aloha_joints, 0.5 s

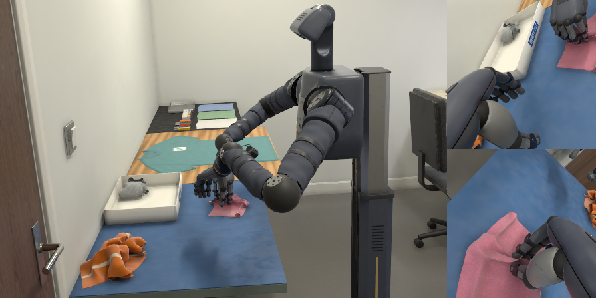R joints 41 64 -72 116 88 -46 -48, 370 -181 33, 0 1 -100, 7 100 1, 2, tips 16 36 124, 21 54 126, 4 52 125, -12 48 122, -28 49 109. L joints 47 50 -67 129 47 -54 22, 419 64 134, 8 -11 -99, -58 80 -14, 64, tips 15 -7 125, 21 -86 125, 4 -86 125, -12 -87 122, -28 -89 109. Torso joints 731. Base. Camera 372 1731 748, 0 -97 -26, -100 1 -6
[0.820, 0.878, -1.171, 2.255, 0.817, -0.946, 0.381, 0.66, 0.015, -0.007, 0.125, 0.021, -0.086, 0.125, 0.004, -0.086, 0.125, -0.012, -0.087, 0.122, -0.028, -0.089, 0.109, 0.723, 1.120, -1.261, 2.023, 1.529, -0.799, -0.833, 0.02, 0.016, 0.036, 0.124, 0.021, 0.054, 0.126, 0.004, 0.052, 0.125, -0.012, 0.048, 0.122, -0.028, 0.049, 0.109, 0.731, 0.000, 0.000, 0.000]

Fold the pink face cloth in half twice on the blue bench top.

[0.819, 0.877, -1.171, 2.254, 0.817, -0.945, 0.380, 0.67, 0.015, -0.007, 0.124, 0.021, -0.086, 0.125, 0.004, -0.086, 0.125, -0.012, -0.087, 0.122, -0.028, -0.089, 0.109, 0.782, 1.151, -1.224, 2.096, 1.549, -0.882, -0.757, 0.00, 0.017, 0.052, 0.118, 0.020, 0.042, 0.121, 0.005, 0.046, 0.123, -0.012, 0.047, 0.122, -0.028, 0.049, 0.109, 0.732, 0.000, 0.000, 0.000]
